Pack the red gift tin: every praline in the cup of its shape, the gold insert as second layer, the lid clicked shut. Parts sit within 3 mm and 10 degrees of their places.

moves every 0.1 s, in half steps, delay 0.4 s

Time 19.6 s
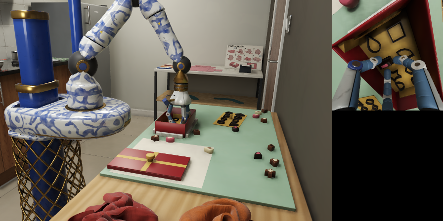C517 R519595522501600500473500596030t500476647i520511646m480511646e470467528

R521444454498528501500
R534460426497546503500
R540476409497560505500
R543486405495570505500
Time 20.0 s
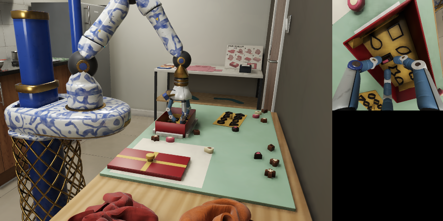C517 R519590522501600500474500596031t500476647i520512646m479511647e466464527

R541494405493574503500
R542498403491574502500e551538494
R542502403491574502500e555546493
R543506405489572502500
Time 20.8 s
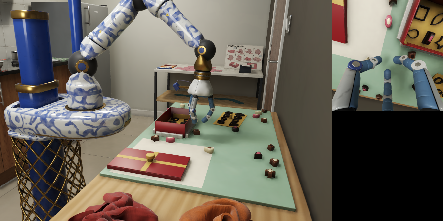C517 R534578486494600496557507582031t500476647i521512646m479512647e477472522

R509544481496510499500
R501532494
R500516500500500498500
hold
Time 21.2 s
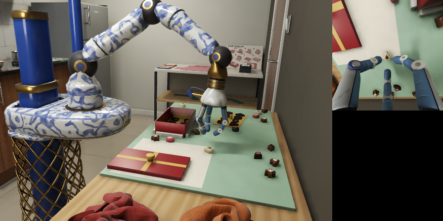C517 R542583469491599493586511550031t500476647i521512646m479512647e489484516

hold
hold
hold
R498504501500502500500
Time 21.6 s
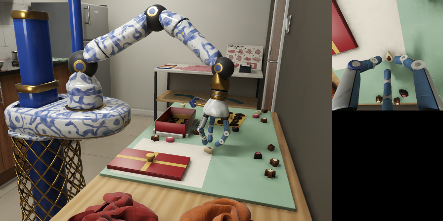C517 R543590466491599492588512545031t500476647i521512646m479512647e492489514

R498512501
R498520501498502500500
R498524501
R500522502
R500518500
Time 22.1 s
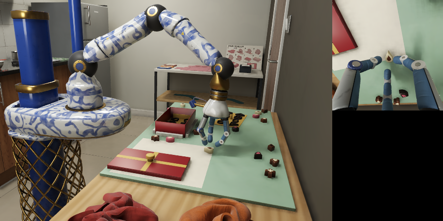C517 R543590466491599493589511545031t500476647i521512646m479512647e492489514

R500510500
hold
R500500500
hold
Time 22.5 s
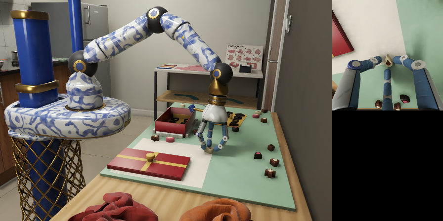C517 R542595467491599492589512544031t500476647i521512646m479512647e493491514

Rt500503500i498499500m502499500
Rt500505500i496498500m504498500
Rt500505500m504498500
Rt500505500i496498500m504498500
Rt500505500i496498500m504498500
Rt500505500i496498500m504498500
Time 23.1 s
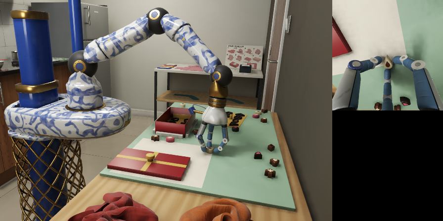C517 R542597467491599492589511544029t500478647i520511646m480511647e493492514

Rt500501499i498499499m502499499
Rt500502498i497498498m504498498
R500498500
R500488500e499498506
R500474500e494490509
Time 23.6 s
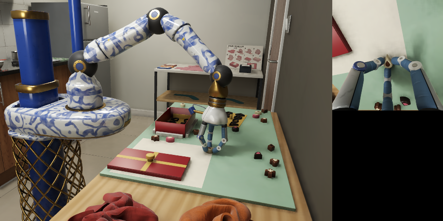C517 R542596467491599492589511544019t500484647i516509647m484509647e493491514

R497458505500494500500e487476509
R494444509500488502500
R486444523499476504500
R479452536497460505500
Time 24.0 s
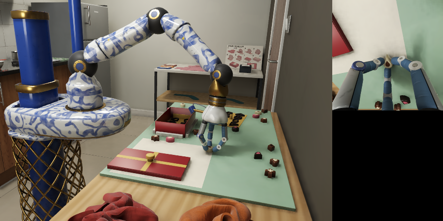C517 R542595467491599492589511544019t500483646i516509646m484509647e493491515

R472462547497446505500
R469472552496436507500
R468480556494432507500
R468486558492432506500e452460538
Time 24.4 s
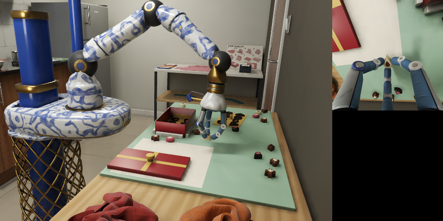C517 R541585469491599491584512552019t500483646i516509646m484509647e489484518

R465490560492432506500
R465494560493432504500
R466496558491430502500
R465498560491430502500
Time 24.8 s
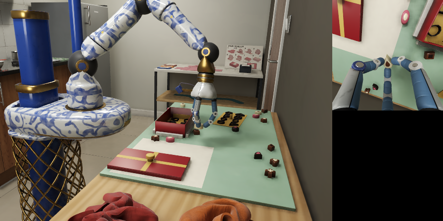C517 R535579480493598483552518583019t500483646i516509646m484509647e479473524

R465502560491432502500
R464508557492436500500
R464514555494444499500
R467520552496456499500
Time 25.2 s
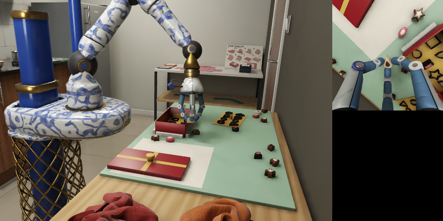C517 R527577493503597474498526597019t500483646i516509646m484509647e467465530

R476534540498472500500
R483548527498484500500
R490550514
R497544503
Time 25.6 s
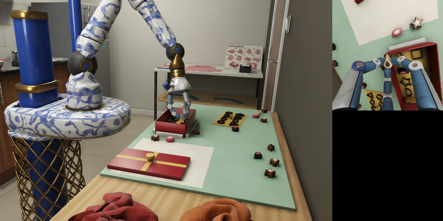C517 R519580506516595473456531584019t500483646i516509646m484509647e457459532

R500530498
R500518498
R498508500
hold
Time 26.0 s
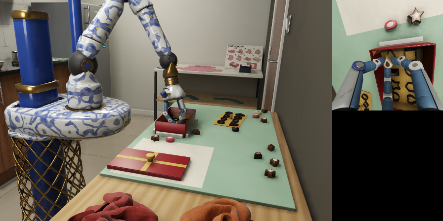C517 R516589511519594473448533579019t500483646i516509646m484509647e459462537

R500500500
hold
hold
R500500498505500503500
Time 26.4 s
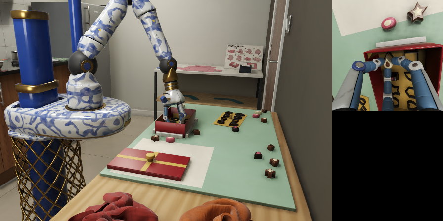C517 R516593511519595473448533579019t500483646i516509646m484509647e463465539

R501500496509502504500
R503500497507502504500
R502500499
R500502500502500500500
R500506500
R500506500i496499499m503497498
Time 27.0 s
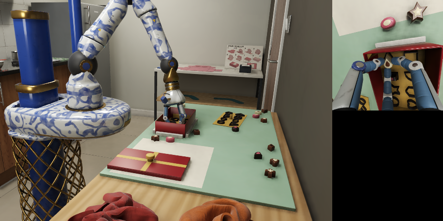C517 R517593510517596476448529580019t500483646i516509646m484509647e464464535

R500506500
hold
hold
hold
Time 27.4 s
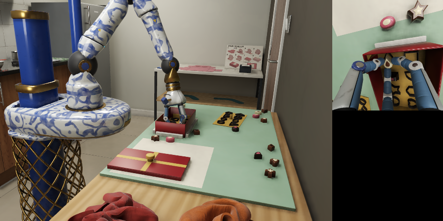C517 R517594510516596478448527581019t500483646i516509646m484509647e465464533

Rt500501500i499499499m502499499
Rt500501500i501500500m501500500
Rt500499500m499501500
Rt500498500i501501500m498501500
